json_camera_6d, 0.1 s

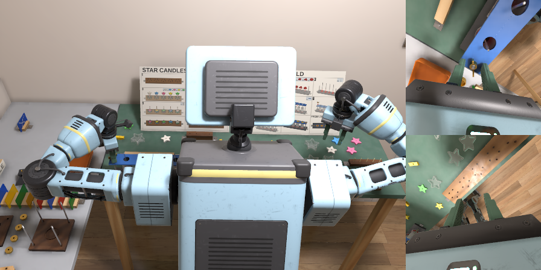R 480 14 1329, -1 73 68, 86 36 -37, 44. L -356 84 1423, -2 73 68, 36 64 -68, 34. Base. Camera 1164, 1 -73 -68
{"right": {"position": [0.480, 0.014, 1.329], "rotation": [0.516, -0.579, 0.631, 0.856, 0.359, -0.372], "gripper": 0.044}, "left": {"position": [-0.356, 0.084, 1.423], "rotation": [0.933, -0.229, 0.277, 0.359, 0.644, -0.675], "gripper": 0.034}, "base": [0.000, 0.000, 0.000]}

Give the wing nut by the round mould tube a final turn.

{"right": {"position": [0.480, 0.014, 1.329], "rotation": [0.516, -0.579, 0.631, 0.856, 0.359, -0.372], "gripper": 0.044}, "left": {"position": [-0.356, 0.084, 1.423], "rotation": [0.933, -0.230, 0.276, 0.359, 0.645, -0.675], "gripper": 0.000}, "base": [0.000, 0.000, 0.000]}
